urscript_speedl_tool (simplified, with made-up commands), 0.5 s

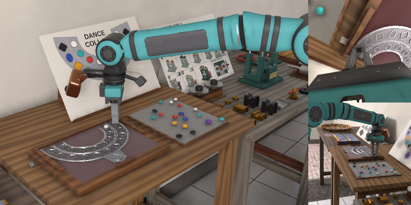R -116 582 1118, 0 100 0, -1 0 -100, 20. Camera 1450, 0 43 90, 100 -1 0

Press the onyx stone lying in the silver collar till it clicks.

speedl(in_tool([-0.001, 0.001, -0.003, 0.02, -0.01, 0.00]), a=5)
rq_move(255)
